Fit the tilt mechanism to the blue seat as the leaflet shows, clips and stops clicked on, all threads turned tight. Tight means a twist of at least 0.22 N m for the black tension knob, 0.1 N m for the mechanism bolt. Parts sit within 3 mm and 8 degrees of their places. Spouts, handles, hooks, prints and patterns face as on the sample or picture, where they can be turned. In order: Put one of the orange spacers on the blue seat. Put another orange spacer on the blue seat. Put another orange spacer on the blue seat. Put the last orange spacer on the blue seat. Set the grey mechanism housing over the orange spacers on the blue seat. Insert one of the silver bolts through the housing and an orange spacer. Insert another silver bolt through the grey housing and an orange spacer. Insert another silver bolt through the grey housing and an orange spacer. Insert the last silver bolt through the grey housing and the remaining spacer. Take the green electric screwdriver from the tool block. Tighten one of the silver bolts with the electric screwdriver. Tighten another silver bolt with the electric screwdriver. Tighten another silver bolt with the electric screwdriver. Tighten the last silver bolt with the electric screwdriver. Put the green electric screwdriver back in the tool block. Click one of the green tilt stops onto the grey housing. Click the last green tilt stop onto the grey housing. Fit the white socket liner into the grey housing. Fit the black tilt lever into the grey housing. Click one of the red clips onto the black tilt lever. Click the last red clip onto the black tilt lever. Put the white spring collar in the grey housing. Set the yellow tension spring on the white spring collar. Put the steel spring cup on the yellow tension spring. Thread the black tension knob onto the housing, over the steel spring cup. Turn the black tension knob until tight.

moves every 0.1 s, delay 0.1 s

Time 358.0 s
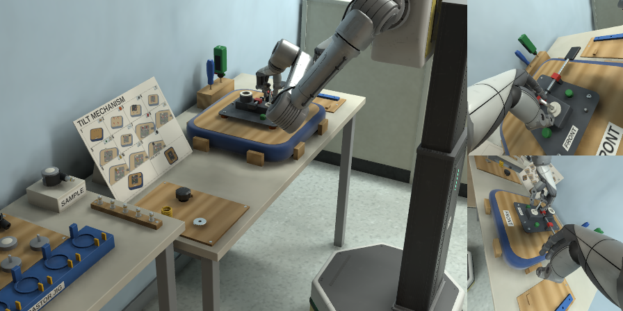C528 R585732849500600500402500480026t515529634i526572636m507572635r489543571e689664888 L530738812500600500552500415023t514477634i516422635m507453580r489457571e537705703

L500477497
L498484494
L493491485
L486496474500499500500
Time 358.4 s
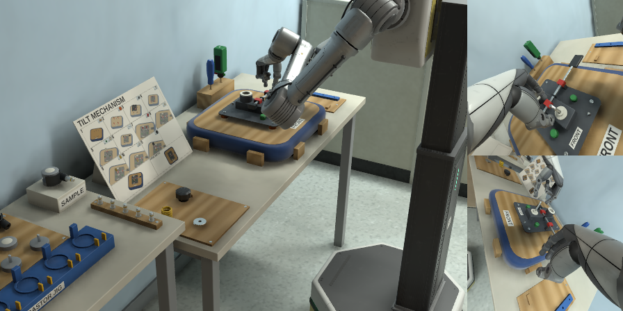C528 R585732849500600499402500480026t515529634i526572636m507572635r489543571e689664888 L529728811500600500552500415023t514477634i516422635m507453580r489457571e534702704

L480502464500497500500
L476505457500495500500
L475507453500494500500e500493455
L474508451500492500500e502492454
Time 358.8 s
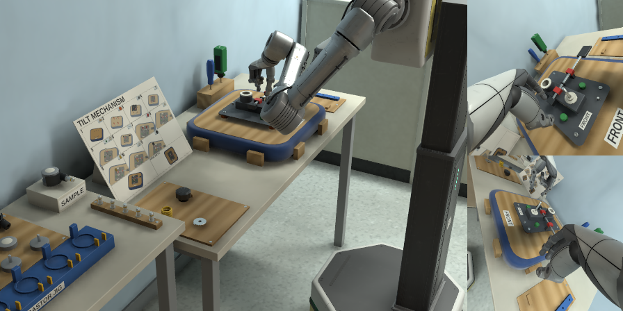C528 R585732849500600499402500480026t515529634i526572636m507572635r489543571e689664888 L521728797500600500555500417023t514477634i516422635m507453580r489457571e534701690

L474508452500491500500
L474509452499491500500
L474509452499490500500
L474509452500490501500
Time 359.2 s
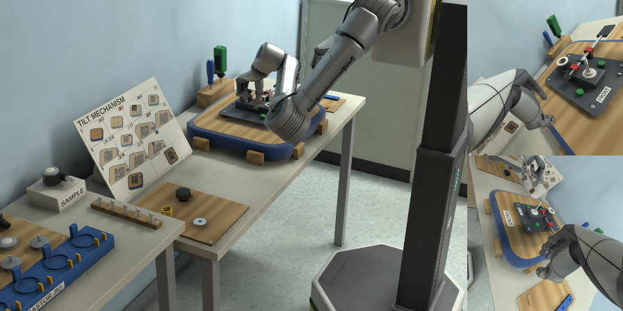C528 R585732849500600499402500480026t515529634i526572636m507572635r489543571e689664888 L510732777501600500565500424023t514477634i516422635m507453580r489457571e536698671

L474508453500491501500
L474508452500491500500e509484465
L474508452500490500500
L474508452499490501500
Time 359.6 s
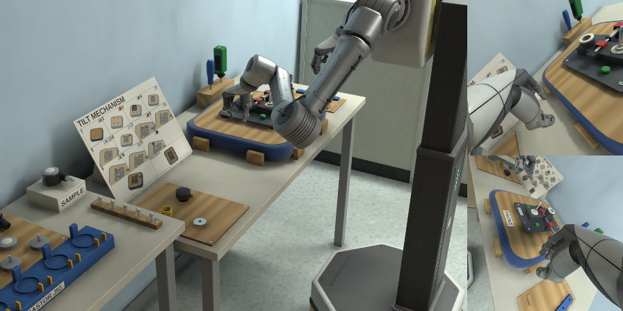C528 R585732849500600499402500480026t515529634i526572636m507572635r489543571e689664888 L499736756501600500575500434023t514477634i516422635m507453580r489457571e541693654

L474508453499491501500
L474508453500491500500
L474508453500490500500
L474508452500490501500
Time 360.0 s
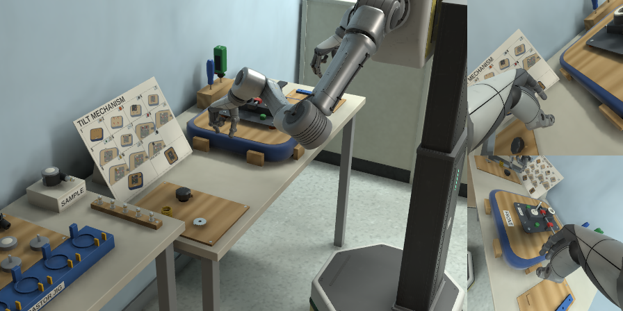C528 R585732849500600499402500480026t515529634i526572636m507572635r489543571e689664888 L488740736500600500584500445023t514477634i516422635m507453580r489457571e547686642

L474508453500491501500e508485482
L474508453499491500500
L474508453499490500500
L474508453500490501500
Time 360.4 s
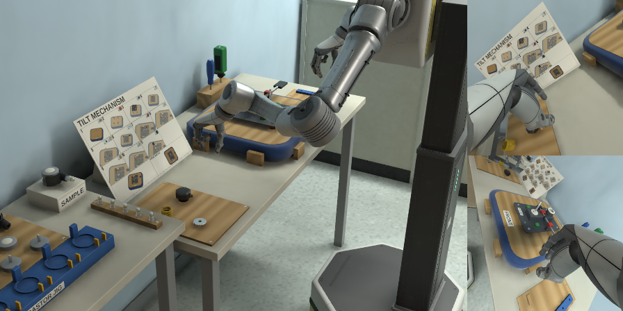C528 R585732849500600500402500480026t515529634i526572636m507572635r489543571e689663888 L476743716501600500590499457023t514477634i516422635m507453580r489457571e550680634

L475508453500491501500
L475508453500491501500
L475508453499491500500
L474508453499490500500
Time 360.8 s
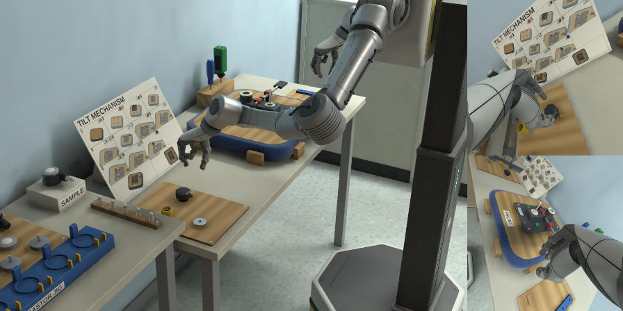C528 R585732849500600500402500480026t515529634i526572636m507572635r489543571e689663888 L465747696500600501595500470023t514477634i516422635m507453580r489457571e553677629

L474508454499491501500e496494498
L475508454500493501500
L477508458500495501500
L481509465
